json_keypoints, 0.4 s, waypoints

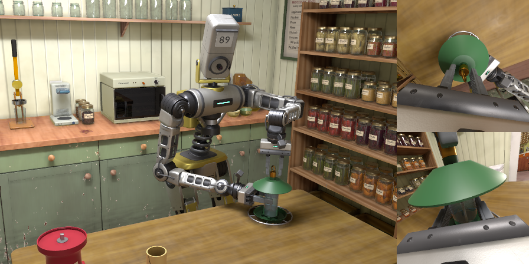R 468 -69 80, 94 34 1, 34 -94 0, 53. L 466 -70 189, 0 0 -100, -79 -61 0, 35. Base. Camera 1348 -1230 717, -73 64 -26, 66 75 2
{"right": {"points": [355.5, -110.6, 78.2, 455.8, -35.3, 79.8, 480.7, -103.5, 79.9]}, "left": {"points": [465.8, -70.5, 308.7, 444.4, -86.9, 188.7, 487.4, -53.3, 188.8]}, "base": [0.0, 0.0, 0.000]}

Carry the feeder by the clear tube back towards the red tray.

{"right": {"points": [355.2, -111.5, 70.6, 456.7, -39.3, 71.0, 479.3, -101.9, 71.1]}, "left": {"points": [466.7, -70.7, 305.6, 464.1, -97.5, 185.6, 469.1, -43.1, 185.7]}, "base": [0.1, 0.0, 0.000]}
